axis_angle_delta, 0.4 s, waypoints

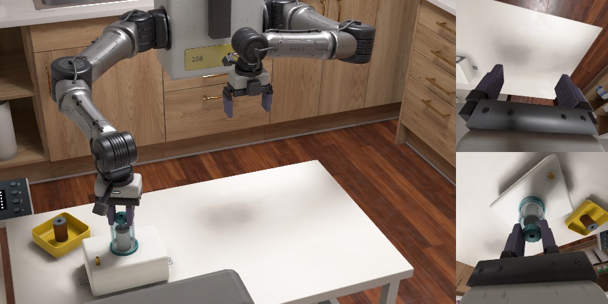R 656 -429 164, 0 0 -100, -39 -92 0, 30. L 447 -44 269, 0 0 -100, 0 100 0, 94. Camera 1834 -619 1064, -80 30 -53, 35 94 1

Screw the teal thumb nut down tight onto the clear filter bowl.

right position: 0.0 0.0 0.0; rotation: 0.00 -0.01 -1.00 48.6; gripper: 2.0
